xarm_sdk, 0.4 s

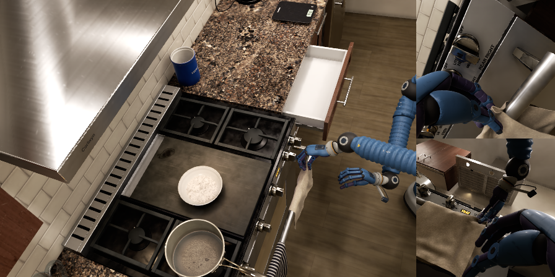R 754 -164 626, 94 -26 -22, 18 -17 97, 37, tips 15 15 144, 23 67 142, 6 67 142, -11 68 137. L 898 -242 783, 37 4 -93, -69 68 -24, 7, tips 14 -31 144, 22 -52 140, 6 -54 141, -10 -51 137. Camera 1418 565 2310, -9 -61 -79, -92 36 -17
right.set_servo_cartesian([753.5, -164.2, 625.7, 102.7, -6.8, 73.0])
right.set_gripper_position(272)
right.move_thumb(14.8, 14.9, 144.4)
right.move_index(23.3, 66.9, 142.2)
right.move_middle(5.8, 67.2, 142.2)
right.move_ring(-10.9, 67.8, 137.5)
left.set_servo_cartesian([897.8, -241.8, 782.9, -165.2, 16.6, -130.4])
left.set_gripper_position(50)
left.move_thumb(13.7, -31.0, 144.2)
left.move_index(22.0, -51.6, 140.4)
left.move_middle(6.2, -54.1, 140.9)
left.move_ring(-10.5, -51.4, 137.4)

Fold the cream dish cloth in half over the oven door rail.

right.set_servo_cartesian([753.7, -164.5, 625.5, 102.7, -6.7, 73.1])
right.set_gripper_position(270)
right.move_thumb(14.9, 14.9, 144.4)
right.move_index(23.3, 67.0, 142.2)
right.move_middle(5.8, 67.3, 142.1)
right.move_ring(-10.8, 67.8, 137.4)
left.set_servo_cartesian([897.9, -242.7, 785.6, -165.0, 16.5, -130.4])
left.set_gripper_position(0)
left.move_thumb(16.4, -50.4, 142.2)
left.move_index(20.9, -44.0, 138.4)
left.move_middle(5.3, -48.8, 140.0)
left.move_ring(-10.5, -48.2, 137.4)
